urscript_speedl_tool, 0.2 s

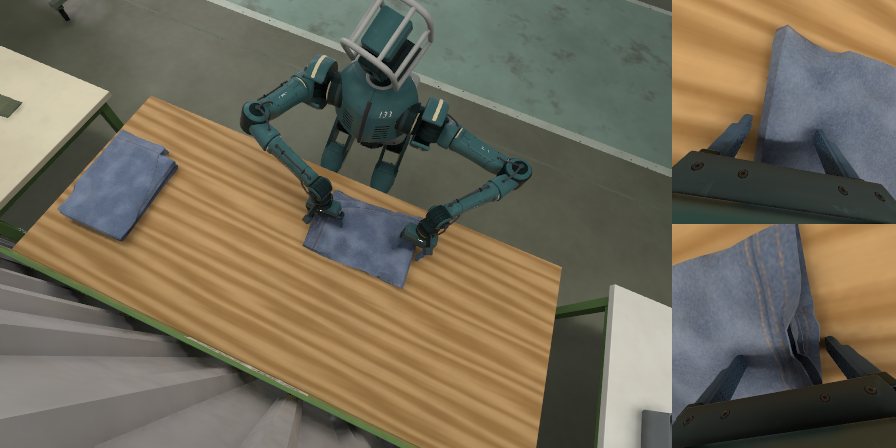R 54 1089 476, 15 99 -7, -91 17 39, 109. L 342 1090 357, -26 93 -26, -91 -14 40, 85. Base. Camera 1112, 7 92 39, 100 -8 0

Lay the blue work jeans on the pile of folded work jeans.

speedl(in_tool([-0.002, -0.019, 0.012, 0.01, 0.01, 0.00]), a=5) # right
rq_move(36) # right
speedl(in_tool([-0.002, 0.016, 0.009, -0.01, 0.00, 0.00]), a=5) # left
rq_move(86) # left
set_base([0.000, 0.000, 0.00])
